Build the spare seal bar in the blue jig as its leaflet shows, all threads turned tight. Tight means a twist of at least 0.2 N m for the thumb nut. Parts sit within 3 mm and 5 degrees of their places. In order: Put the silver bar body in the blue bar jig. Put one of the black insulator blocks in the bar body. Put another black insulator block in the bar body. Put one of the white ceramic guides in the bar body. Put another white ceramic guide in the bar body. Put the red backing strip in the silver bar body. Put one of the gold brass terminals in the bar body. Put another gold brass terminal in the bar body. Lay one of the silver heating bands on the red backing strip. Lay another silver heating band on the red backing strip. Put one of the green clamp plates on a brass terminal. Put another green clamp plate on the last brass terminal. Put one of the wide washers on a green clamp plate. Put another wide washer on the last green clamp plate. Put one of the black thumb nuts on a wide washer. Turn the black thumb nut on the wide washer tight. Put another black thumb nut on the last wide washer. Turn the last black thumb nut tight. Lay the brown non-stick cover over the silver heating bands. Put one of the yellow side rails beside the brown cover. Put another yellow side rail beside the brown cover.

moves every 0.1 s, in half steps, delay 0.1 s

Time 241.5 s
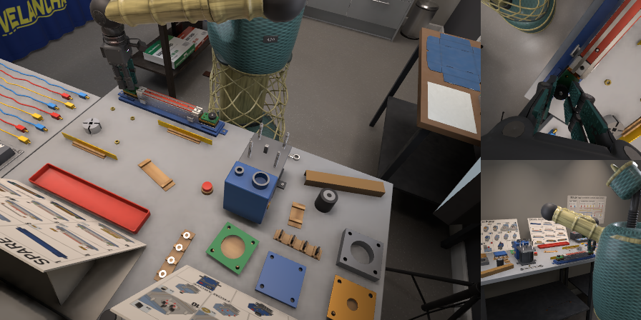C552 R413652450500600500496500400031e528566427

hold
R502498502500498500500
R502498500500468500500
R502500500500432500500e495476508
R500500502500412500500
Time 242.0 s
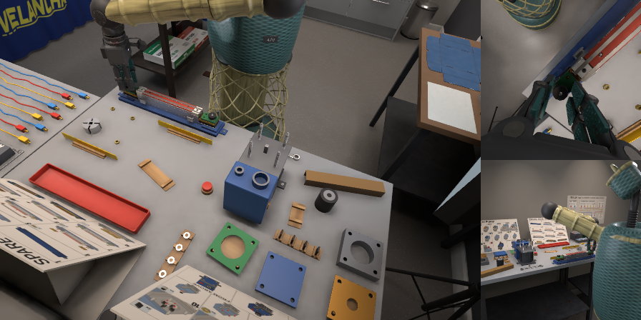C552 R413652450500600500514500401033e528565427

R500500500500404500500e493464513
R500498500500400500500e493466513
R502498502500398500500
R502498502500396500500e489456517
R500498500500396500500
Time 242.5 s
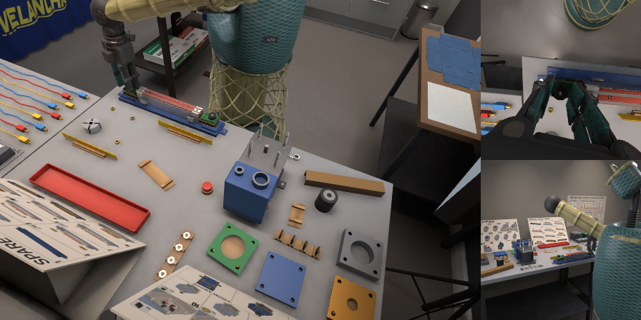C552 R413652450500600499588500452033e525555431

R500500498502394500500e488456519
R500500500502394500500
R500498502500394500500e482452523
R500498502500392500500
R502498500500392500500e478448528
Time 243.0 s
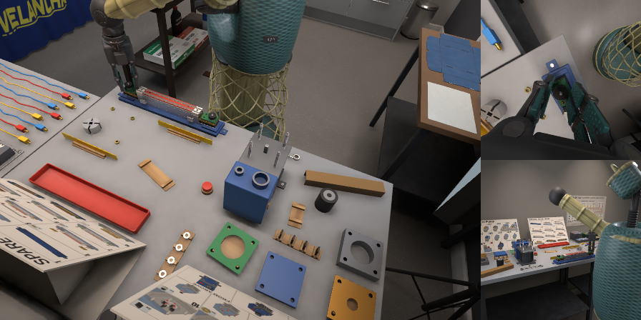C552 R413652451500600500587500549033e521542437

R502498500500392500500
R500498500500392500500e469444534
R500498500500390500500
R500500500500388500500e460440541
R502498502502388500500
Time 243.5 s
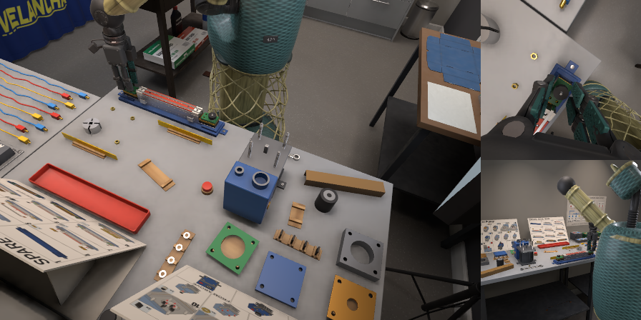C552 R413652450500600499502501600033e512526446

R502498502502386500500e450438550
R500498500500384500500
R500500500500382500500e433436563
R500498500500382500500
R500498500500384500500e424444568
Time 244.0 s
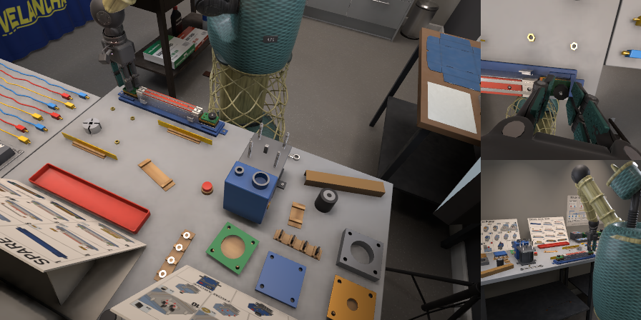C552 R413653450500600500412500547033e497509461

R500498500500384500500
R500500500500382500500e420456568
R500498500500382500500
R502498502500384500500
R502498502500384500500e423476562
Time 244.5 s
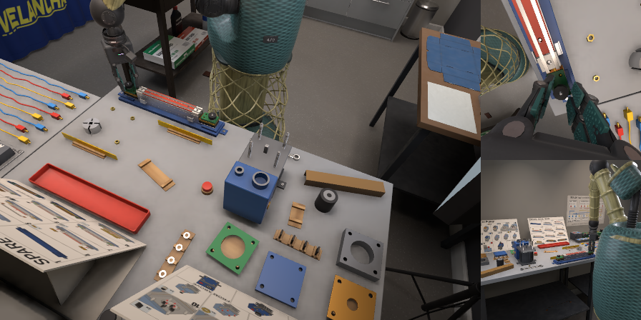C552 R413652450500600500419500441033e474495480

R500500500500382500500
R500500498500382500500
R500500500500384500500e429492554
R502498502500388500500
R502498500500424502500
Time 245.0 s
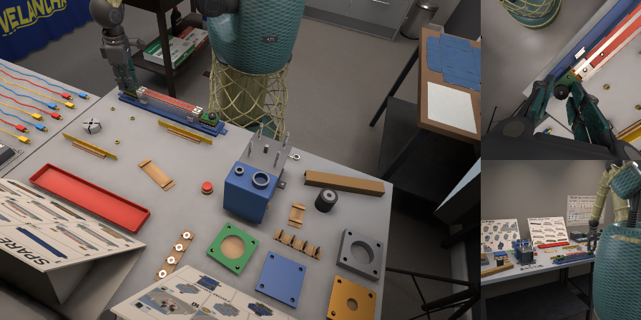C552 R413652450500600500518500402033e453491496

R500500500500470502500
hold
hold
R500498500500502500467
hold
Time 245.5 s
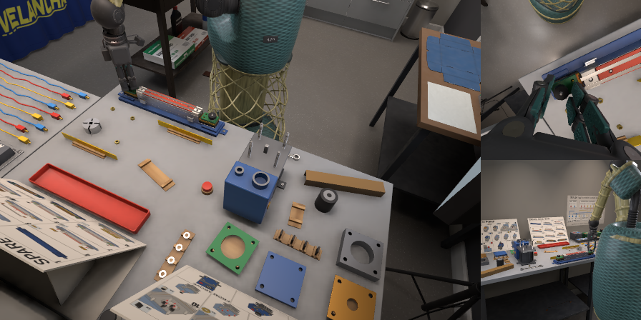C552 R413652450499600500541500409033e447491501

hold
hold
R502500500500504500500
R502500500500538500500
R502500500500584500500
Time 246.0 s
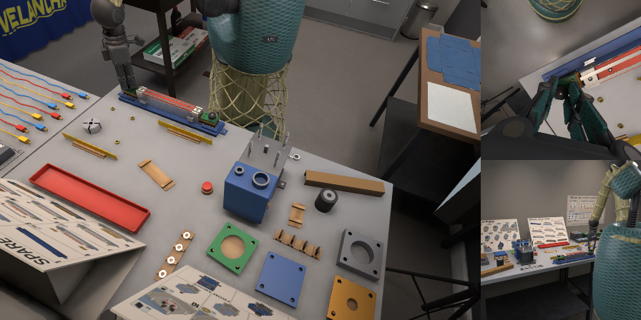C552 R413652450500600500536500407022e448491500

R502500500500608500500e569504448
R502500500500614500500
R502500500500614500500e581514439
R502500502500614502500
R502500502502614502500
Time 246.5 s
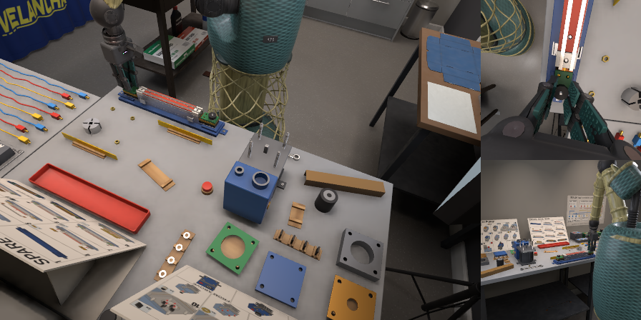C552 R413652450501600499439500421022e464492488

R500500500502614500500e586532427
R500500500502614500500
R500500500502612500500e589548421
R502500500502612502500
R502500500502614502500e584560427
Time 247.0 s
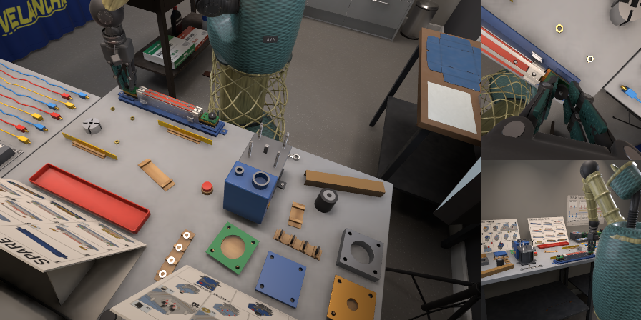C552 R413652450501600499402501517022e486501470

R502500500500614502500e580566430
R502500500500612502500
R502500500502612500500e565572439
R502500500502614500500e561574441
R502500500500612500500e553570448
